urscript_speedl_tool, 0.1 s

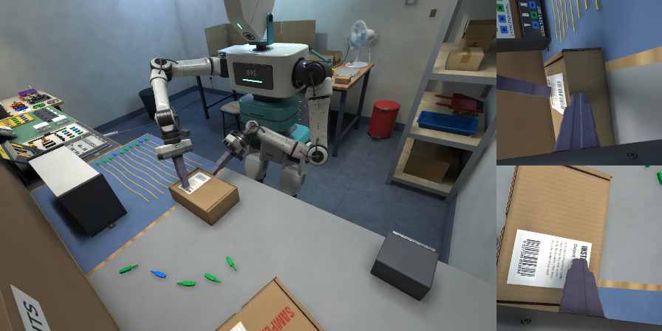R -308 567 661, 13 91 -40, -62 -24 -75, 0. L -213 591 751, -70 44 -56, 29 89 35, 0. Base. Camera 660, -6 60 79, 99 11 0

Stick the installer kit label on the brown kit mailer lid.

speedl(in_tool([0.009, -0.107, -0.013, 0.14, -0.04, 0.05]), a=5) # right
rq_move(255) # right
speedl(in_tool([0.000, 0.000, 0.000, 0.00, 0.00, 0.00]), a=5) # left
rq_move(255) # left
set_base([0.000, 0.000, 0.00])
